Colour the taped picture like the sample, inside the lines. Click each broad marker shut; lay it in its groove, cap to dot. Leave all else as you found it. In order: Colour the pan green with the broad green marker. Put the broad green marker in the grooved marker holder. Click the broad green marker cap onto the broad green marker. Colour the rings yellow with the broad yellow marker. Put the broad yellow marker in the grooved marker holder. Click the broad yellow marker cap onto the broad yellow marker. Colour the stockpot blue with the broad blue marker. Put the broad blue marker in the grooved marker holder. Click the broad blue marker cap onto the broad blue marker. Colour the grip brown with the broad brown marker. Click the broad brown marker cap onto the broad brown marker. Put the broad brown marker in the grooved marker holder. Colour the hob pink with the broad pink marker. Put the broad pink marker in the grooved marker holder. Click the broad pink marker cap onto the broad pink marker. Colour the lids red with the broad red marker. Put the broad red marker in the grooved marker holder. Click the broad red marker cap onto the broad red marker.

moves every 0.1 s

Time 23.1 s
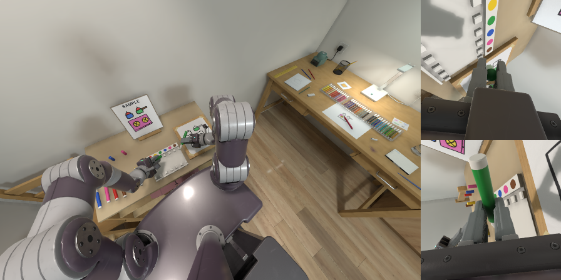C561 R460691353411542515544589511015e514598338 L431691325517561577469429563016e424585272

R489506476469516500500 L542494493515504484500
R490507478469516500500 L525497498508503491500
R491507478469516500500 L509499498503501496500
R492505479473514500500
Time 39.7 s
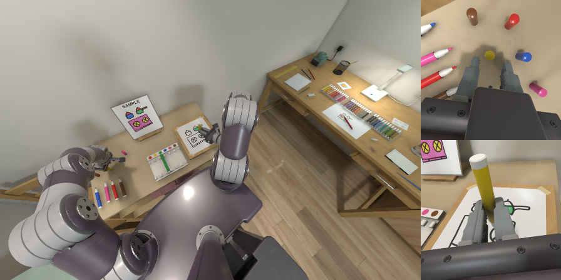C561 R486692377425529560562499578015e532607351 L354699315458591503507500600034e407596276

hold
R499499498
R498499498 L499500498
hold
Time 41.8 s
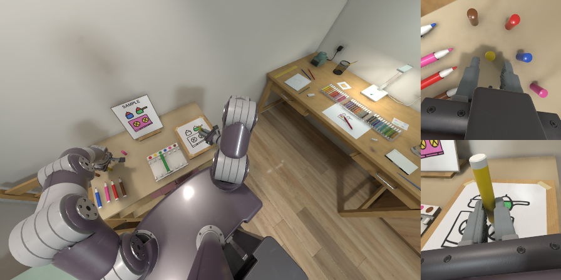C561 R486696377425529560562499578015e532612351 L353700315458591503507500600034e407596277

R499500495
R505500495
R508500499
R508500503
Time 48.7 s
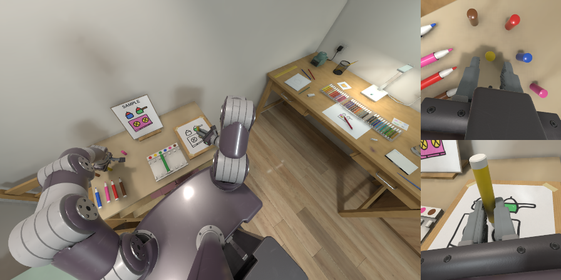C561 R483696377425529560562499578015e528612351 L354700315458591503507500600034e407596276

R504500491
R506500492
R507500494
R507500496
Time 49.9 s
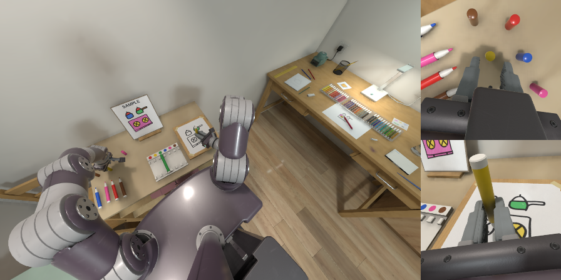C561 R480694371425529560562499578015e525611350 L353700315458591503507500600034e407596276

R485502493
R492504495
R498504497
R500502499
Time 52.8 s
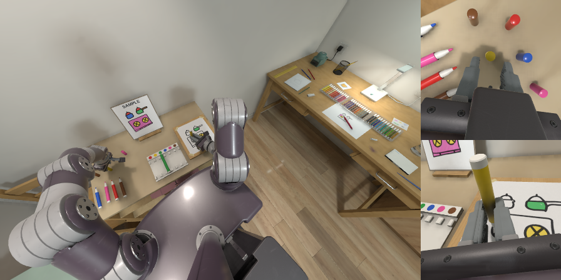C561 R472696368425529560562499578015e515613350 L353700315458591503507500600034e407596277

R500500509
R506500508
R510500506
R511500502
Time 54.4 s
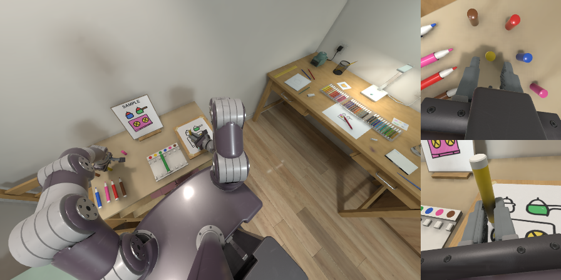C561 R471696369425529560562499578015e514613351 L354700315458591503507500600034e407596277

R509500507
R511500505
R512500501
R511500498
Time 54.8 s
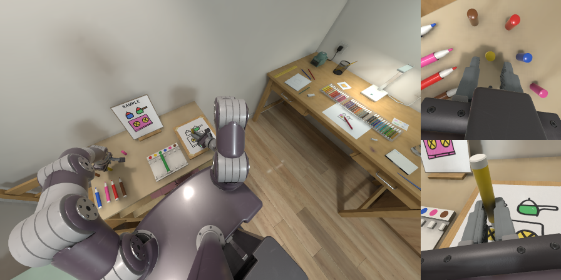C561 R475696372425528560562499578015e519613351 L354700315458591503507500600034e407596276

R509500493
R506500489
R501500488
R497500489
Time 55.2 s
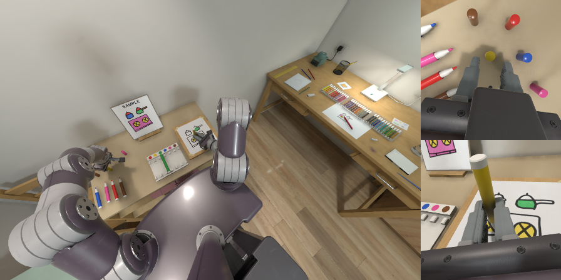C561 R477696369425528560562499578015e522613351 L353700315458591503507500600034e407596276

R493500490
R490500492
R488500495
R488500498
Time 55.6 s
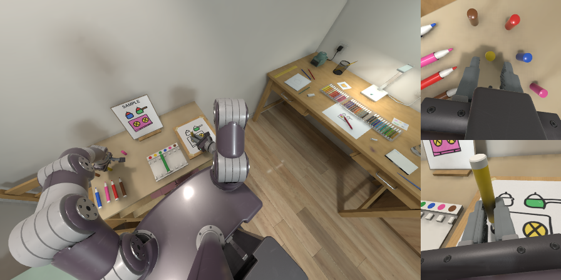C561 R474696366425529560562499578015e517614350 L353700315458591503507500600034e407596277

R491500501
R494500504
R496500507
R498500509
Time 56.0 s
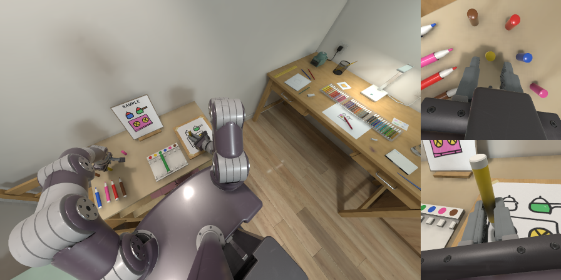C561 R471696368425529560562499578015e513613351 L354700315458591503507500600034e407596277

R500500509
R503500508
R504500506
R505500504
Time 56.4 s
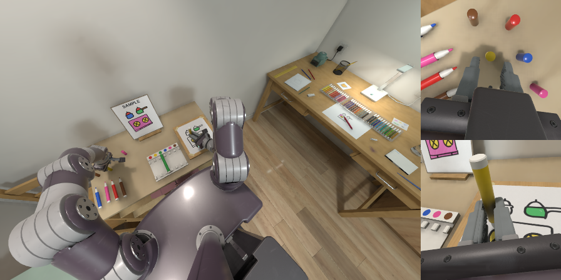C561 R471696371425529560562500578015e514613351 L354700315458591503507500600034e407596276

hold
hold
R501500500
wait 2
R504500501
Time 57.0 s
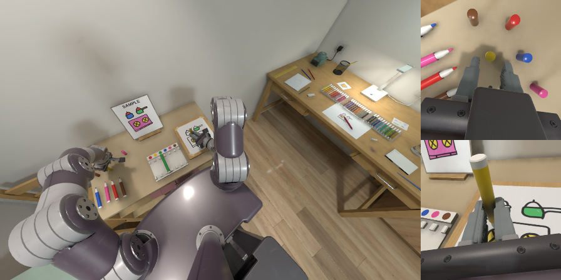C561 R472696372425529560562500578015e515613351 L354700315458591503507500600034e407596277

R507500502
R509500502
R509500502
R509500500
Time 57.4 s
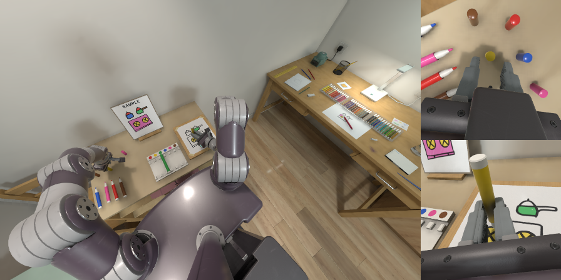C561 R475696373425528560562499578015e519613352 L354700315458591503507500600034e407596276

R509500497
R508500494
R506500492
R504500490
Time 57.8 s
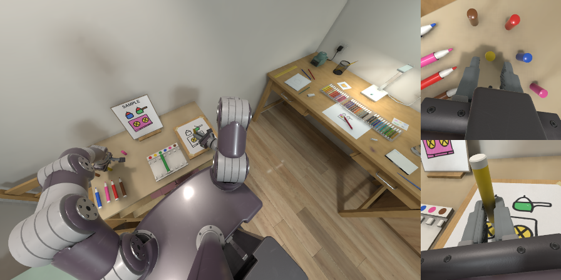C561 R478696371425528560562499578015e523613351 L354700315458591503507500600034e407596276

R503500490
R500500491
R498500491
R495500491
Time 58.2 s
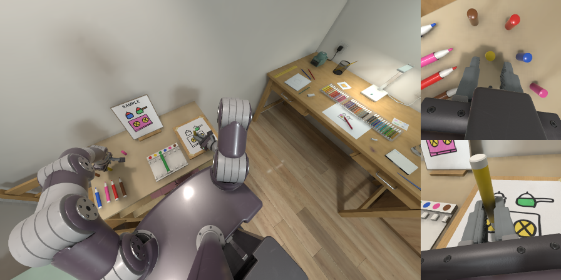C561 R478696368425528560562499578015e523614351 L353700315458591503507500600034e407596276

R493500491
R492500493
R491500495
R491500497
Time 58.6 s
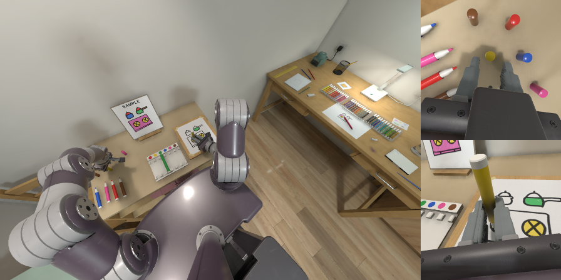C561 R475696365425529560562499578015e518614350 L353700315458591503507500600034e407596276

R491500500
R493500502
R495499503
R497495502
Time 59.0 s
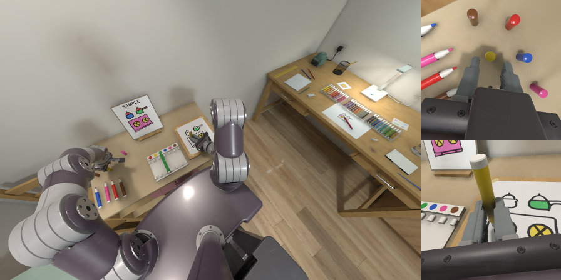C561 R472696366425529560562499578015e514614350 L354700315458591503507500600034e407596276

R499491500e497490496
R500492499
hold
hold
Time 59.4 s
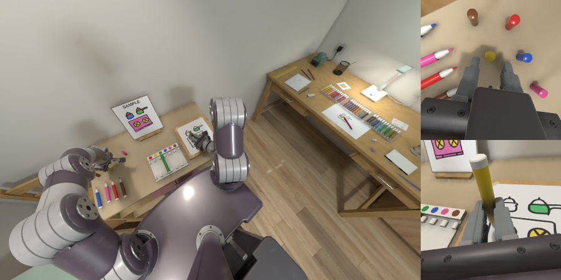C561 R472694366425529560562499578015e514612349 L354700315458591503507500600034e407597276

hold
hold
R500491499
R500483499
R500479499
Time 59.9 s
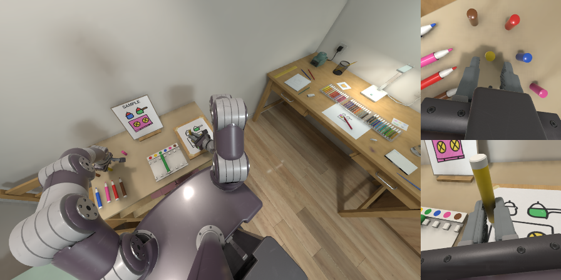C561 R472690366425529560562499578015e514608349 L354700315458591503507500600034e407596276

R500479499
R500487499
R500495499
hold
hold
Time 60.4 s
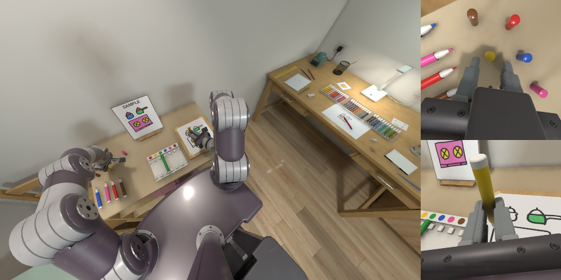C561 R471686366425529560562499578015e514603349 L354700315458591503507500600034e407597276

hold
L496510499
L491520499
L490522499
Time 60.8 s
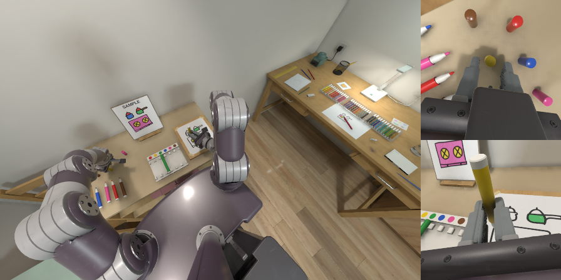C561 R471686366425529560562499578015e514603349 L351706315458591503506500600034e406601277

L492519500
L494515499
L494512499
L497507499
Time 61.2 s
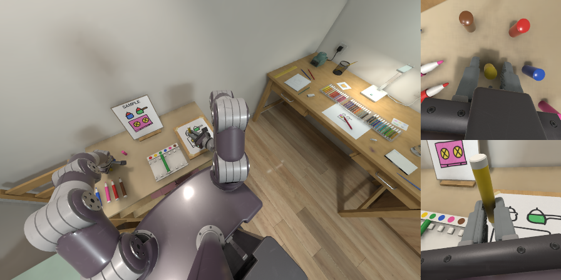C561 R472686366425529560562499578015e514603349 L348712315458591503506500600034e403608278

hold
hold
L500499499500500500466
hold
hold
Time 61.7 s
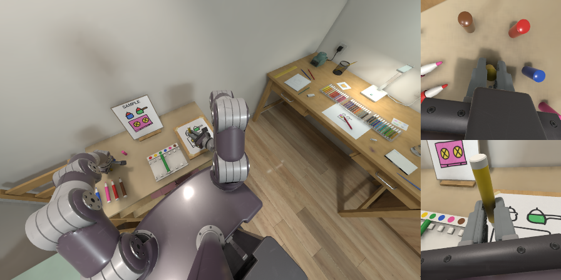C561 R472686366425529560562499578015e514603349 L348713316458591503507500600016e403609278

hold
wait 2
R494497491508493493500 L502489499501501500500
R487496483516486486500 L505480500503503500500
R483495478521481483500 L513481504510509501500
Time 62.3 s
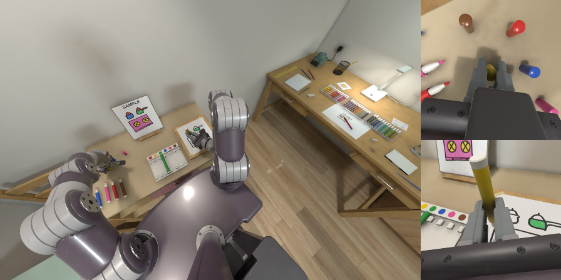C561 R469685363423530556553484583015e512601348 L349708316458591505509498600016e404604276

R482496476522479483500 L523489508516516500500
R482495476524478483500 L534492512520522496500
R483496476524478483500 L541491514522525491500
R483496477525478483500 L546487514519526485500
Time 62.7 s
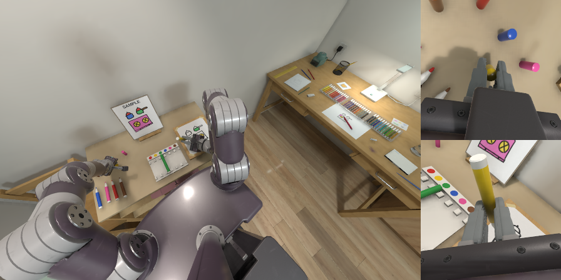C561 R461684354416534541518445581015e507597345 L362704321469586540535471589016e408598268

R484496477525478484500 L549482513514527481500
R485497478525478484500 L552479510508527477500
R485497478525477484500 L552476508503528475500e482484506
R486497477525477484500 L550474506499528475500
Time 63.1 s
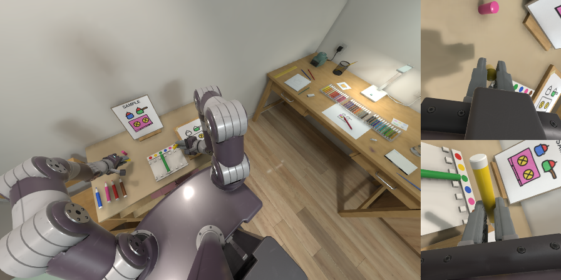C561 R454683344414542528478419554015e500591340 L383695326514582556552446566016e399587271

R487497478524477485500 L545474504496528475500
R487498479524477485500 L541473504494528475500
R487498480524476485500e486479476 L538472504492528476500
R488498480523475485500e488479475 L537472503491527477500
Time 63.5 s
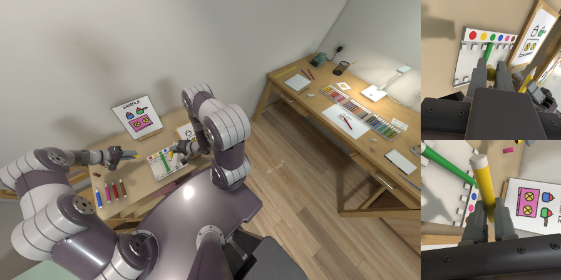C561 R448682335417554516447416509015e493582331 L401684329561572534553431549016e396588277

R489497481523475486500e488479477 L536472502492526477500
R490497482523475486500e488480477 L535476500493522480500
R490498482523475486500e489481476 L532482498494518483500
R490497483523475487500 L520490498497510490500
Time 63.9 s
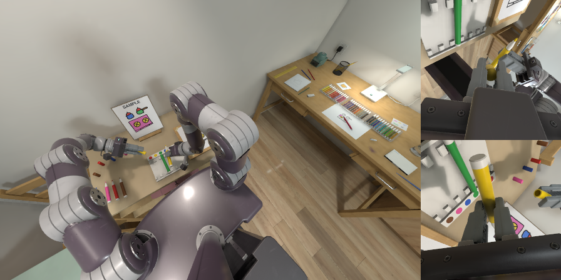C561 R443681328425565509436431465015e488574320 L414675329584554506548422541016e399599285

R490497484523474488500 L508496499499504496500
R491497485523474488500 L502498499
R491497486522474488500
R492497487520476489500
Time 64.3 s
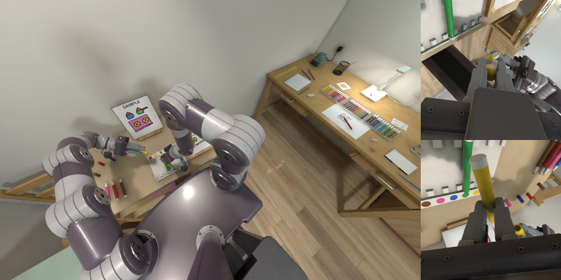C561 R439680322435576507448462424015e485568310 L417673329587549499545420540016e399601287

R494497490516480491500
R497498494509488495500
hold
hold
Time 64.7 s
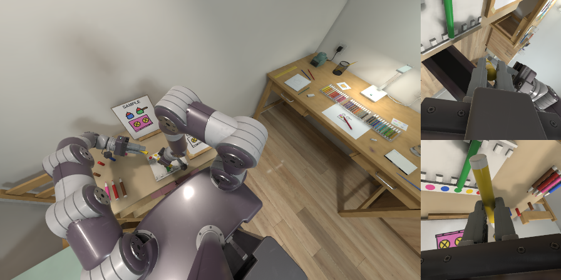C561 R436680319442581507465483408015e485566306 L417673329587549499545420540016e399601287

hold
hold
R501499499501500500500
R502500499 L502499500
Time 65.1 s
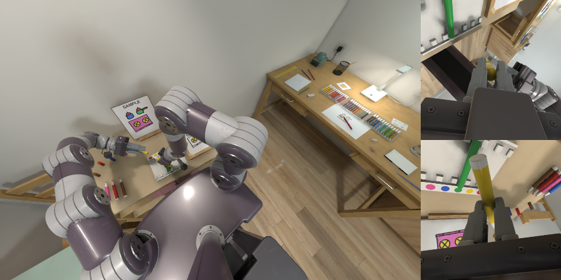C561 R437680318442581508465484408015e485566306 L417673329587549499545420540016e399601287

hold
R501499500
hold
hold
L508502496
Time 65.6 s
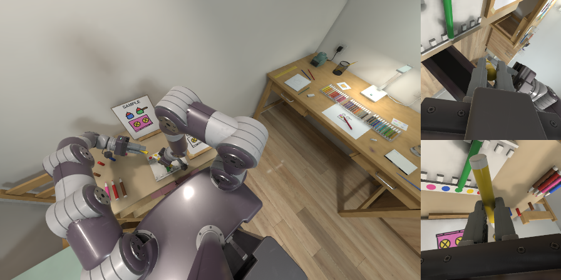C561 R437680319442581508465484408015e485566306 L417673329587549499545420540016e400601287

L514504493
L515503492
L513503493500500500500
L511503495
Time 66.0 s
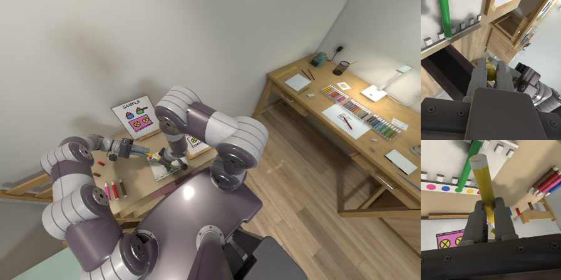C561 R437680319442581508465484408015e485566306 L422675327587549499545420539016e401598287

L510502495
L507501497
L503500498
hold
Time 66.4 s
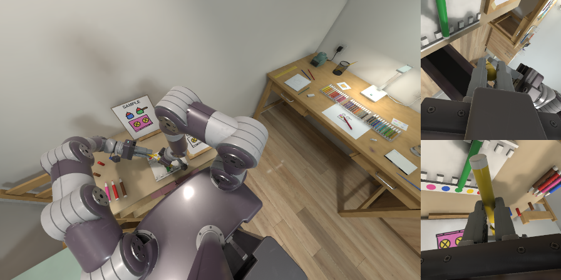C561 R437680319442581508465484408015e485566306 L425676325587549499545420540016e402597287

hold
L506501497
L512503494
L514503494
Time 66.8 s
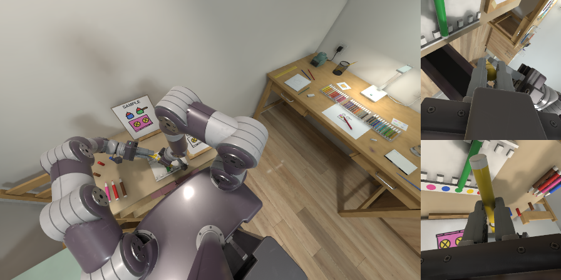C561 R437680319442581508465484408015e485566306 L428677324587549500545420540016e403596287

L513503494
L511503495
L510503495
L512503494
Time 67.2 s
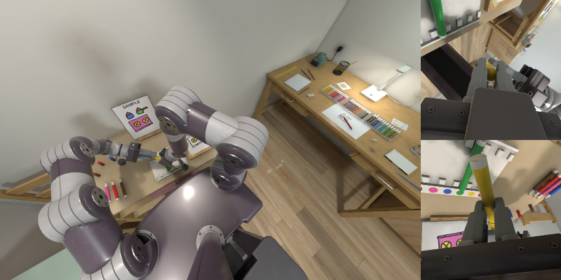C561 R438681318444582507465484408015e485566306 L431678322587550500546420539016e405594287

L513503494
L512503494
hold
hold
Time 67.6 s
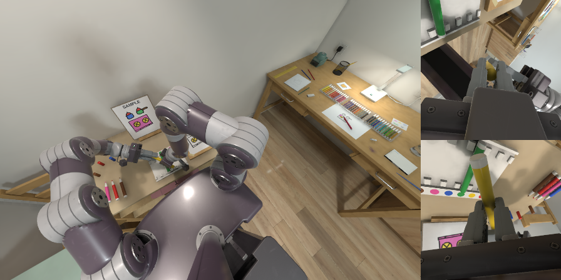C561 R439681318444583507465484408016e485565306 L432678322587550500546420539016e405594287

hold
L504500498
L499498500
L496498501
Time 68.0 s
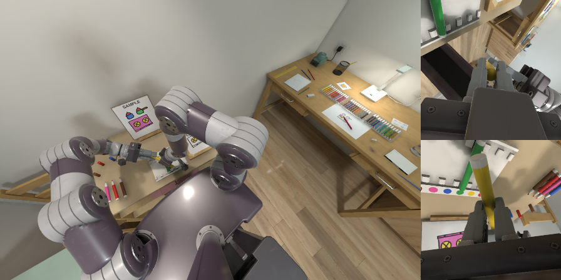C561 R438680318443582507465484408015e485565306 L431678323587550500546420539016e405594287

L494497502
L496498501
hold
hold
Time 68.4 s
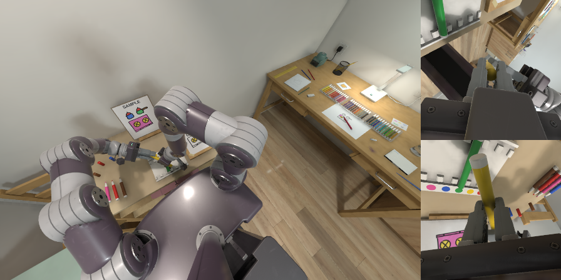C561 R436680319443582507465484408015e485565306 L430677323587550500546420539016e404595287

L499498500500500499518
hold
L500499500
hold
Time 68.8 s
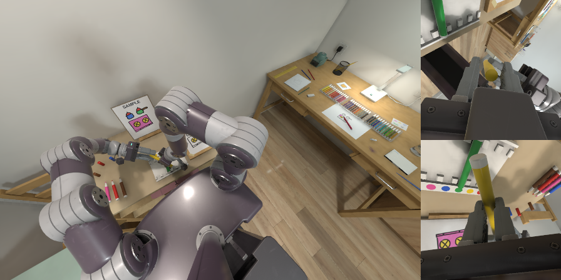C561 R437680319442581508465484408015e485566306 L429677323587549500545420539034e404595287

R502500499 L500498499
R509503495 L492494499
R516506493500501499500 L483490499
R509510497499506497500 L477491496501499502500
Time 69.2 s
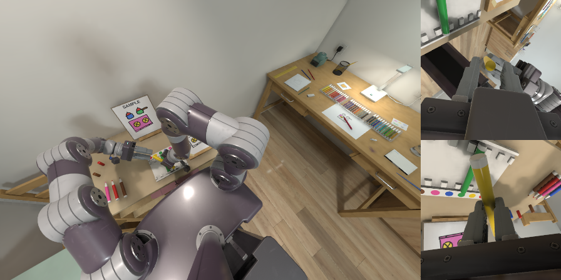C561 R441682317443582508463484408015e486566306 L424675323587549500545420539034e402595286

R497516502498511495500 L473494492503497505500
R486524504497518492500 L467504484506494510500
R479530504497523489500 L463513476509492515500
R481531501497523486500 L465516474508492517500
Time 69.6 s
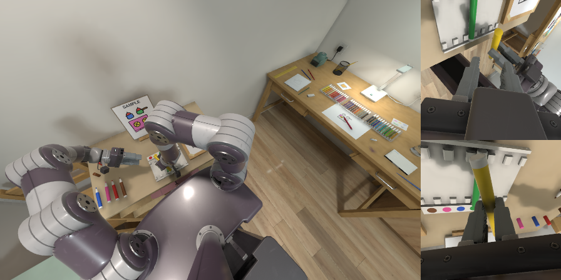C561 R434693319459589518438487423015e477574303 L410678316577562514554424536034e396589278

R485529499497521483500 L468516474507493517500
R485526500497519484500 L468517474506493518500
R481522505499519489500 L464518472505492520500
R483516508501516494500 L461518470504491522500
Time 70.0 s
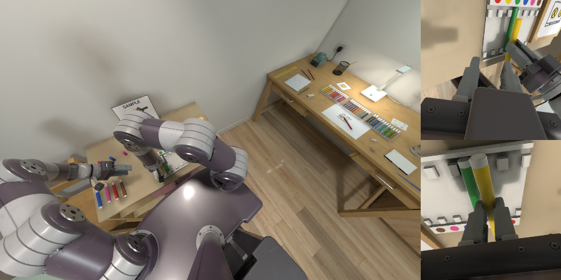C561 R427705320484596523417499444015e455581302 L395686304555578528569438538034e393582267

R491507505501508498500 L461517468502492522500
L461516467500492522500
L461516467499493522500
L460517467498493521500
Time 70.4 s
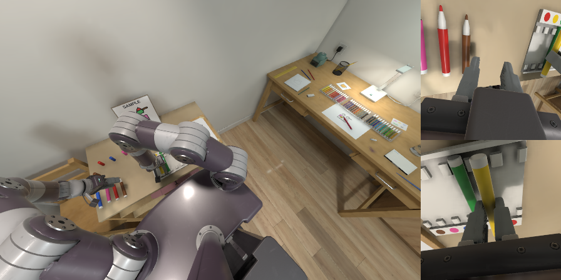C561 R425706321485596524415500448015e450583303 L380692292529590534579458544034e390578257

L459517466497494521500
L459516466496495520500
L459515466495495519500
L462514467494496517500
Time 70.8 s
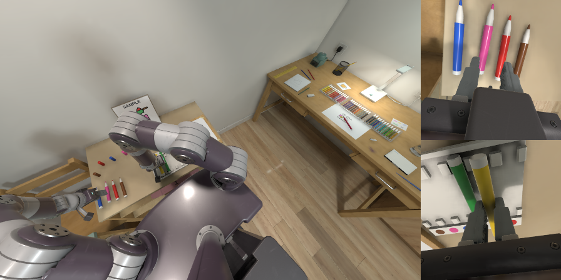C561 R425706321485596524415500448015e451583303 L360701276497595530584486553034e389581249

L467512470494497515500
L476508478496498511500
L489503490498499506500
L498500498
